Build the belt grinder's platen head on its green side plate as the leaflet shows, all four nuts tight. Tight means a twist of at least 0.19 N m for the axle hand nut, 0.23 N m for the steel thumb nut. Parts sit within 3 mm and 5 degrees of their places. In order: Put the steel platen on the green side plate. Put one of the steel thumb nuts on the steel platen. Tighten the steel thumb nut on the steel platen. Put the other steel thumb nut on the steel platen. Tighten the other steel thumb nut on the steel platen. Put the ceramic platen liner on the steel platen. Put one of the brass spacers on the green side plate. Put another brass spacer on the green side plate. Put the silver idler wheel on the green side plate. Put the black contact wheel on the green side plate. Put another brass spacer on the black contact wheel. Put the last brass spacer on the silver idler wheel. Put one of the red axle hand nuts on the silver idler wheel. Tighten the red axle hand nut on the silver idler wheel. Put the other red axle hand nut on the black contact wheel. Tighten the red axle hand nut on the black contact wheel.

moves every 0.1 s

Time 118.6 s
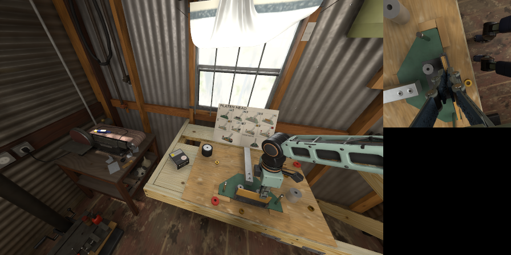C535 R579637323513599494469498405004e599522258

hold
hold
hold
R500500501499500499500
R500502500499500498500
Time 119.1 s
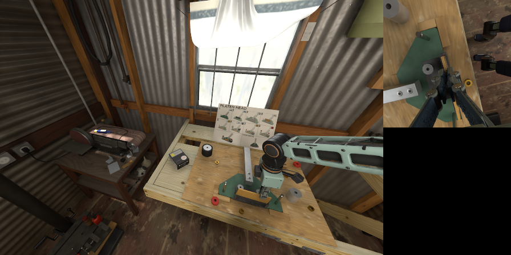C535 R579638323513599494469498405004e599522258

R500504500499500498500
R499504500499500498500
R499502501
hold
hold
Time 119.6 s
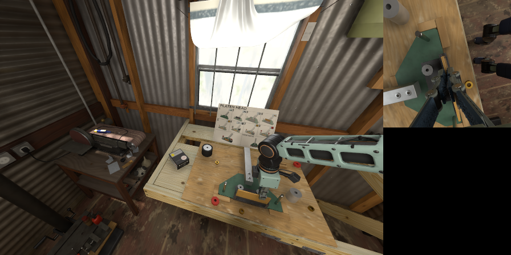C535 R579639323515599492469497405004e599522261

R500504500
R499507500
R499509500499500499500
R499508501
hold
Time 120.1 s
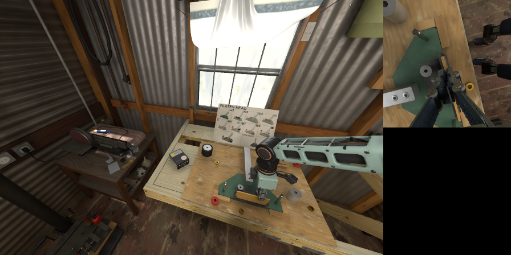C535 R579642323517598491469497405004e599523263

hold
R500503500500500500516
hold
hold
hold
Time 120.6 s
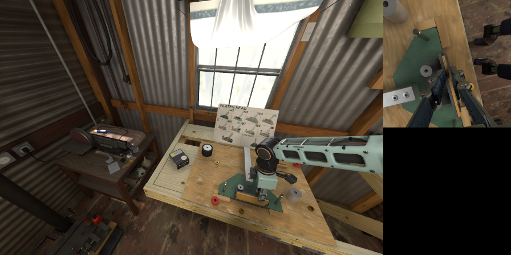C535 R579642323517598492469497405021e599523264

hold
hold
R499491499e501499494
R499480499
R500476499
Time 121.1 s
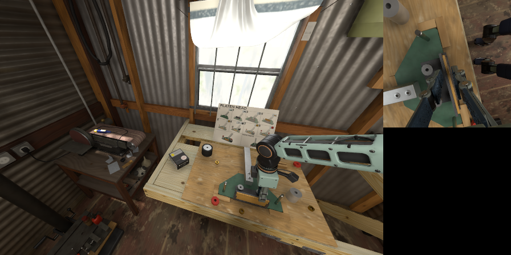C535 R579638323516598492469497405022e598522261

R500479499
R500488500
hold
hold
hold
